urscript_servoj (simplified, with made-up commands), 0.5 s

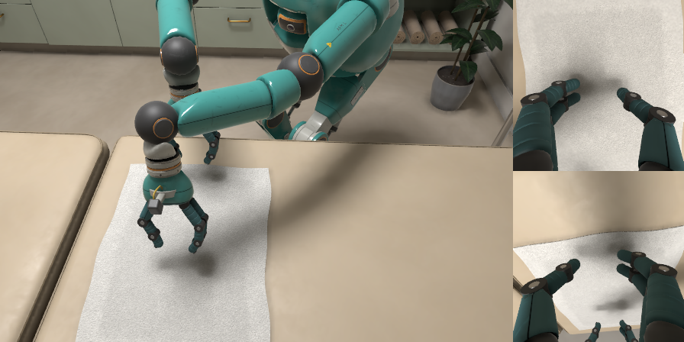R joints 129 9 -77 41 89 -80 -72, 611 167 714, 10 12 -99, -66 75 3, 53, tips 0 -36 145, 12 35 146, -12 35 146. L joints 110 41 -42 35 -139 89 -37, 773 338 719, 22 31 -92, 67 -74 -9, 53, tips 0 36 146, 12 -35 147, -12 -35 147. Torso joints 248. Camera 938 759 1379, -44 -51 -74, -75 67 -1
right: servoj([2.2431, 0.1569, -1.3439, 0.7076, 1.5555, -1.3946, -1.2535])
right: rq_move(147)
right: set_thumb([0.000, -0.036, 0.145])
right: set_index([0.012, 0.035, 0.146])
right: set_middle([-0.012, 0.035, 0.146])
left: servoj([1.9189, 0.7200, -0.7306, 0.6091, -2.4335, 1.5498, -0.6489])
left: rq_move(147)
left: set_thumb([0.000, 0.036, 0.146])
left: set_index([0.012, -0.035, 0.147])
left: set_middle([-0.012, -0.035, 0.147])
set_torso([0.248])

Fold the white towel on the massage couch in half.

right: servoj([2.1794, 0.1185, -1.3568, 0.6739, 1.5149, -1.3396, -1.2617])
right: set_thumb([0.000, -0.037, 0.145])
right: set_index([0.012, 0.034, 0.146])
right: set_middle([-0.012, 0.034, 0.146])
left: servoj([1.9182, 0.7205, -0.7302, 0.6103, -2.4331, 1.5495, -0.6486])
